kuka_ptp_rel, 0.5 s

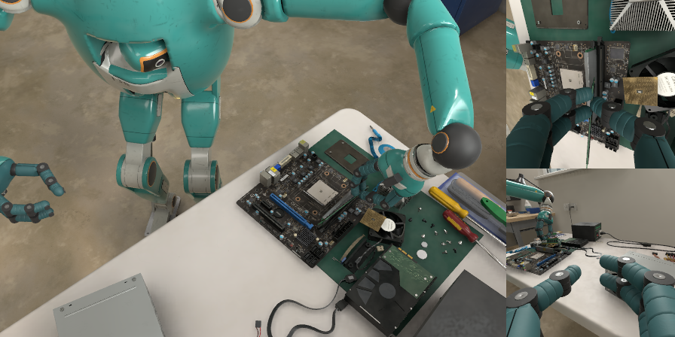R joints 57 59 -25 111 -56 34 -148, 528 -45 181, 23 97 -9, 97 -23 0, 20, tips 0 -19 146, 12 18 146, -12 18 147. L joints 38 105 -26 80 -49 91 38, 391 505 81, -21 -44 -88, 63 62 -46, 0, tips 0 8 144, 12 -5 146, -12 -6 146. Torso joints 353. Camera 930 336 835, -61 -5 -79, -9 100 0

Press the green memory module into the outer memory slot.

R: PTP_REL {A1 0.05, A2 -0.01, A3 -0.05, A4 -0.02, A5 -0.03, A6 -0.01, A7 0.03}
R: GRIP(20.2)
L: PTP_REL {A1 -4.00, A2 0.75, A3 -2.28, A4 0.89, A5 0.18, A6 -4.39, A7 -0.12}
